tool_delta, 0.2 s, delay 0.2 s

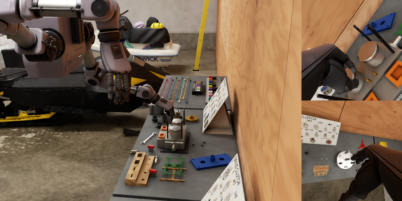R -121 301 987, -36 89 29, 62 46 -64, 96, tips 15 -12 123, 26 105 124, 5 106 125, -16 106 122, -40 102 103. L 92 809 1934, 22 96 15, -91 14 39, 6, tips 15 -32 124, 22 -62 126, 5 -43 74, -11 -40 66, -27 -37 60. Base. Camera 1753, -1 33 94, 100 2 0

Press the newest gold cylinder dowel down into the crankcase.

R500500500t500500500 L498500494499507434500t500500500i500500500m500500500r500500500l500500500 B500500500
